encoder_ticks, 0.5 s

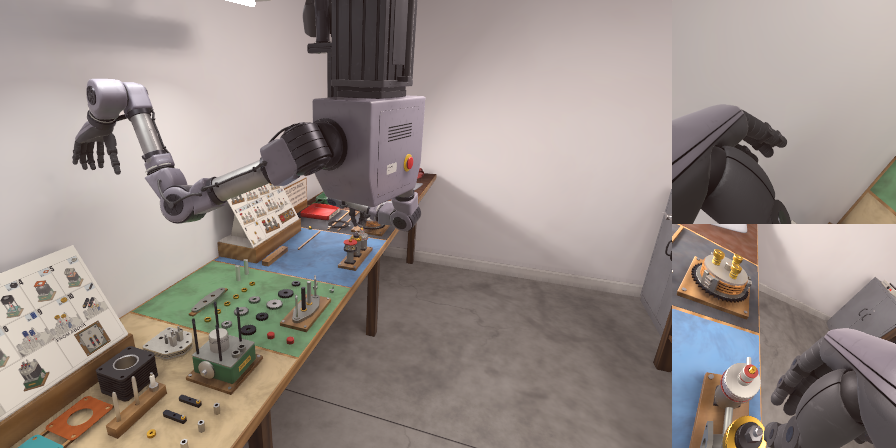R joints -3 21 103 -16 -108 98, 355 -487 992, 0 0 -100, -22 -98 0, 15, tips 15 31 124, 22 62 125, 5 61 125, -11 40 65, -27 38 58. L joints 56 27 95 28 -114 3, 593 425 1370, 0 0 -100, -100 0 0, 96, tips 15 12 123, 26 -105 124, 5 -106 125, -16 -106 122, -40 -102 103. Torso joints 789. Base. Camera -585 944 1618, 56 -75 -35, -80 -60 0
2018,2283,3216,1863,823,3168,15,15,31,124,22,62,125,5,61,125,-11,40,65,-27,38,58,2689,2350,3134,2361,749,2078,96,15,12,123,26,-105,124,5,-106,125,-16,-106,122,-40,-102,103,789,0,0,2048

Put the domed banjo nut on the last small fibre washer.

2019,2285,3216,1865,823,3168,15,15,32,124,21,62,125,5,61,125,-11,40,66,-27,38,60,2689,2349,3134,2361,749,2079,96,15,12,123,26,-105,124,5,-106,125,-16,-106,122,-40,-102,103,789,31,-64,2093
